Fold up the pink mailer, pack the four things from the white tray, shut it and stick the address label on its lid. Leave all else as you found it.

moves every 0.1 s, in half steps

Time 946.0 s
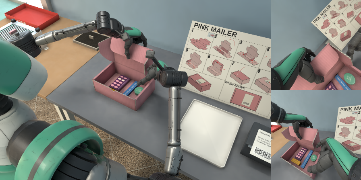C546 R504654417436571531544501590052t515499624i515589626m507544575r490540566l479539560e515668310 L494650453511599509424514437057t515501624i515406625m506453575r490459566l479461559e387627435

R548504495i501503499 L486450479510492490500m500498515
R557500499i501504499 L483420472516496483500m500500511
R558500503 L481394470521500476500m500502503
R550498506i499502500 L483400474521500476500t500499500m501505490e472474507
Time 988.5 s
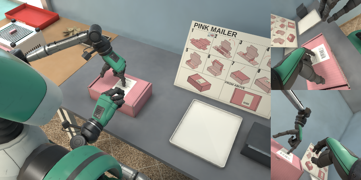C546 R479656391557545569519411542016t515531624i523562625m506562625r490540566l479539560e519673303 L468672430477597509410475535062t515506624i515402625m507457574r490460566l479461560e379636419

R500502500 Le500500500
Li500498500
hold
Li501497500
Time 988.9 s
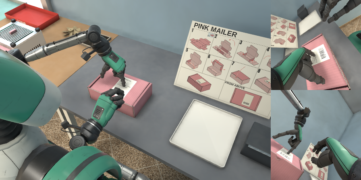C546 R478656390557544569519411542016t515531624i523562625m506562625r490540566l479539560e519673303 L468672430479597509409477535061t515506624i515403626m507457574r490460566l479461560e378635419

Li501496499
L498510502
L500494502i501495498
L491484484
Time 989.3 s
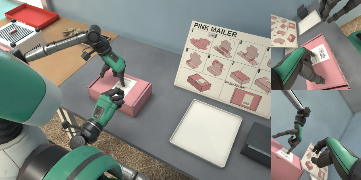C546 R479657391557545569519411542016t515531624i523562625m506562625r490540566l479539560e519673303 L468672430478597509409476535062t515506624i515402626m507457574r490460566l479461560e378635419

L475482459
L470494453i500498499
L479510470
L492522488
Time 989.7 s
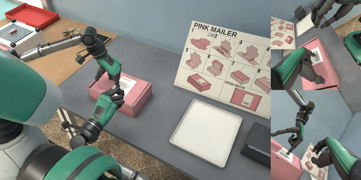C546 R478656391557544569519411542016t515531624i523562625m506562625r490540566l479539560e519673303 L464670423477597510410475535061t515506624i516403626m507457574r490460566l479461560e373635419

L498528498
L500522500
Li499494498
Li500493497
